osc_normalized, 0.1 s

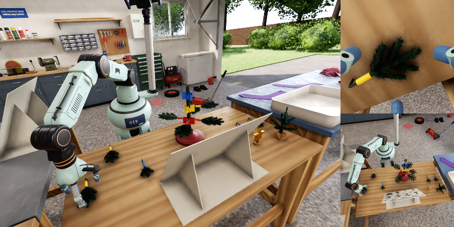R 524 -330 57, -6 2 -100, 50 -87 -5, 98, tips 0 -57 146, 50 28 147, -49 28 147. Base. Camera 1039 -180 537, -82 38 -43, 45 89 -8

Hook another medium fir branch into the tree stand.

[-0.002, -0.002, -0.057, 0.000, 0.000, 0.000, -0.38, 0.000, 0.000, 0.000, 0.000, 0.000, 0.000, 0.000, 0.000, 0.000, 0.000, 0.000, 0.000]
